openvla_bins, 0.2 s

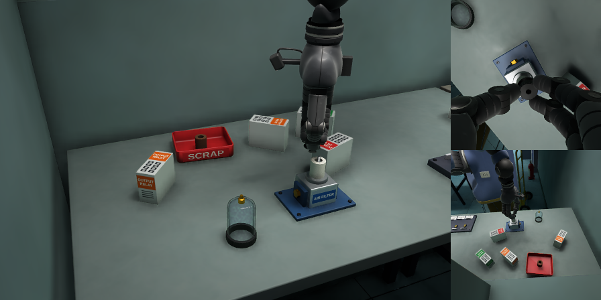R 163 -24 745, 2 87 49, 22 -48 85, 12, tips 0 -18 176, 15 18 178, -15 15 178. Camera 482, -1 -88 -48

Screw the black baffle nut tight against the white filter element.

134 134 125 127 107 116 0 128 128 128 128 128 128 128 128 128
